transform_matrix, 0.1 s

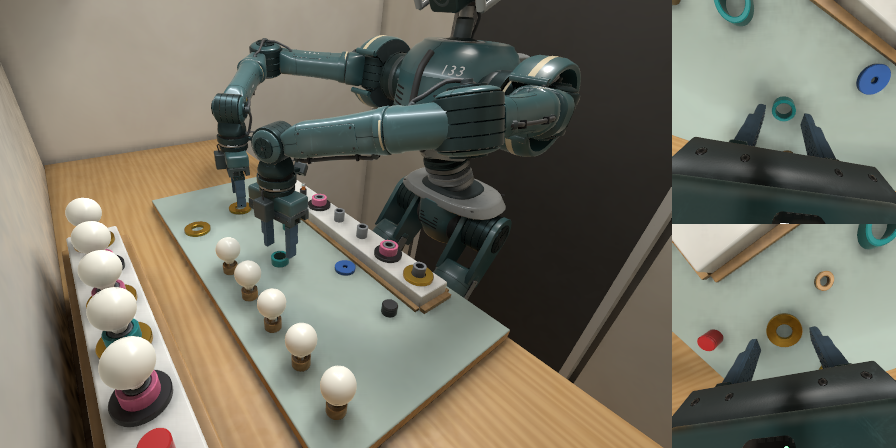R 478 -230 883, -1 -1 -100, 27 96 -1, 70. L 502 15 884, -1 0 -100, -25 97 0, 51. Base. Camera 775 523 1287, -54 -66 -52, -80 60 5
right matrix: -0.964 0.266 -0.005 0.478 0.266 0.964 -0.009 -0.230 0.003 -0.010 -1.000 0.883; gripper: 0.070
left matrix: -0.968 -0.252 -0.006 0.502 -0.252 0.968 0.002 0.015 0.006 0.003 -1.000 0.884; gripper: 0.051
base: 0.000 0.000 0.000

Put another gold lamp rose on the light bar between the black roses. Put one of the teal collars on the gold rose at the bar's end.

right matrix: -0.964 0.266 -0.005 0.478 0.266 0.964 -0.009 -0.230 0.002 -0.010 -1.000 0.883
left matrix: -0.968 -0.252 -0.002 0.503 -0.252 0.968 0.000 0.015 0.001 0.001 -1.000 0.884
